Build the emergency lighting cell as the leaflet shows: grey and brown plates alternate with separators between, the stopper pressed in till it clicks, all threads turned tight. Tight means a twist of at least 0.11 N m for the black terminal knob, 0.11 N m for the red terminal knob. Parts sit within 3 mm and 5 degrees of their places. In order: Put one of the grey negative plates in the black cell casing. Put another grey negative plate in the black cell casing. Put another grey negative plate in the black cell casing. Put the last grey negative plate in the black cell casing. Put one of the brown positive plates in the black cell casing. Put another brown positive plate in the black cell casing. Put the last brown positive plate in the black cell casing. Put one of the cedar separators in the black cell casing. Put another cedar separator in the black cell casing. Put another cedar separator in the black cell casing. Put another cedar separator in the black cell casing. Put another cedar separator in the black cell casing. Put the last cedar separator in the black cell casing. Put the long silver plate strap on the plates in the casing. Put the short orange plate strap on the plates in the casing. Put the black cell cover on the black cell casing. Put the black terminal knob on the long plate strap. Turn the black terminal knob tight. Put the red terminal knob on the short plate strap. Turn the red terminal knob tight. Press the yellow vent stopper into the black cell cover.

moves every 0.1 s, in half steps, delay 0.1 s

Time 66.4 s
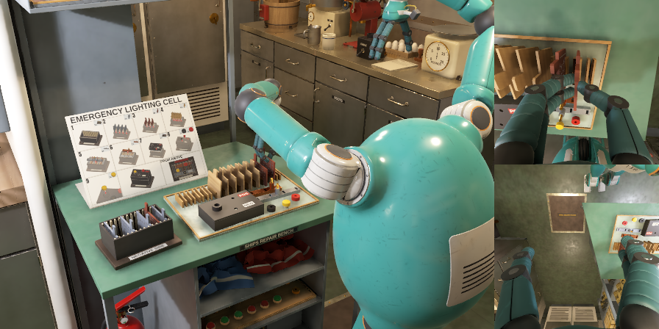C527 R610598635500600500417500444126t500425646i512574647m488574647e674576619 L516689641496600498586504550000t500508645i512492646m488492646e504619570

hold
hold
L500482500
L500460500
L500428500
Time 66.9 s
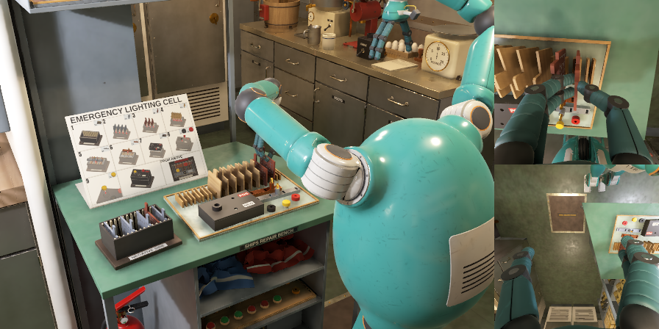C527 R610598635500600500417500445126t500425646i512574647m488574647e674577619 L516687641496600498586504550000t500508645i512492646m488492646e504619570

L499408498
L489410490
L476428476
L453458453501498502500
L435482432e433468431
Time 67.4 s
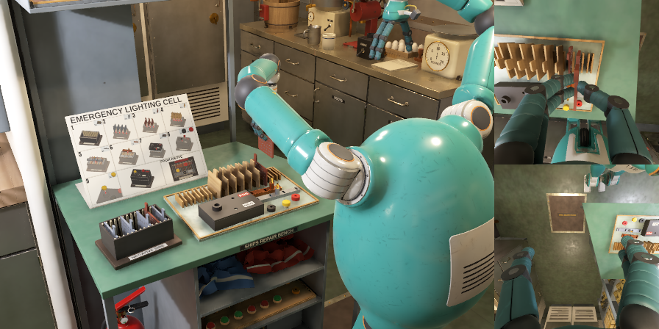C527 R610598635500600500417500445126t500425646i512574647m488574647e674576619 L514667638496600498586504550000t500508645i512492646m488492646e503608566

L424496422503498501500e428476420
L422498418e430484415
L422496418503496501500e438488414
L422502418e445496415
L421496419501498502500e455494413
